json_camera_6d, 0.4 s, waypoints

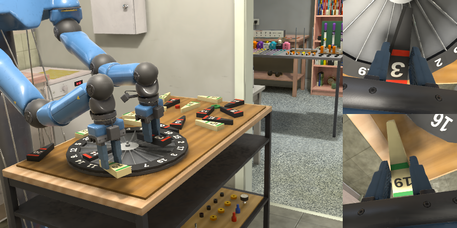R -174 141 1230, 11 96 24, 76 -24 61, 33. L -65 73 1438, 7 90 43, 57 -39 72, 34. Base. Camera 569, -5 -96 -29
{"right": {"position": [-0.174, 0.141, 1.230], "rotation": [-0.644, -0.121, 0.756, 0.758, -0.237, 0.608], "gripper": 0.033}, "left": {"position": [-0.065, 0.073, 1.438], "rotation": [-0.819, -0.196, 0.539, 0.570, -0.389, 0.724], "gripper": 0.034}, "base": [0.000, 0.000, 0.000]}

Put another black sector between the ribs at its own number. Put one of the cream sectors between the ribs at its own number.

{"right": {"position": [-0.174, 0.140, 1.230], "rotation": [-0.644, -0.121, 0.756, 0.758, -0.237, 0.608], "gripper": 0.025}, "left": {"position": [-0.068, 0.086, 1.439], "rotation": [-0.857, -0.178, 0.484, 0.512, -0.397, 0.761], "gripper": 0.024}, "base": [0.000, 0.000, 0.000]}
